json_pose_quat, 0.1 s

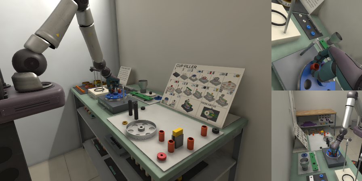R 527 134 92, 1 -2 -100, 95 31 1, 16, tips 15 28 124, 24 60 125, 7 59 126, -10 43 56, -22 42 51. Base. Camera -37 -737 382, 64 71 -28, 73 -68 -5
{"arm": {"position": [0.527, 0.134, 0.092], "rotation": [0.010, 0.588, 0.809, -0.002], "gripper": 0.016, "thumb": [0.015, 0.028, 0.124], "index": [0.024, 0.060, 0.125], "middle": [0.007, 0.059, 0.126], "ring": [-0.010, 0.043, 0.056], "little": [-0.022, 0.042, 0.051]}, "base": [0.000, 0.000, 0.000]}

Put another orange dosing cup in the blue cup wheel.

{"arm": {"gripper": 0.002, "thumb": [0.015, 0.035, 0.122], "index": [0.023, 0.057, 0.124], "middle": [0.006, 0.055, 0.124], "ring": [-0.011, 0.043, 0.056], "little": [-0.021, 0.041, 0.051]}}
